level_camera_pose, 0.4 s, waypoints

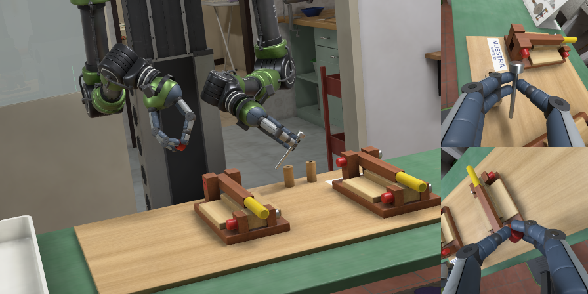R -141 400 1599, 25 87 -42, -95 31 9, 7, tips 0 -13 144, 12 3 143, -12 18 147. L 117 458 1698, 74 64 -21, -6 -24 -97, 2, tips 0 10 144, 12 -9 146, -12 -9 146. Base. Camera 586, -3 26 97, 99 12 0
R465600650525587458405531509007t500500500i500500500m500500500 L529614674574564479494476403002t500500500i500500500m500500500 B500500500

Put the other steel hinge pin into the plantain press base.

R461609646537592484421540547000t500508497m500486494 L524619668537590479516472405000t500489495i500509497m500509496
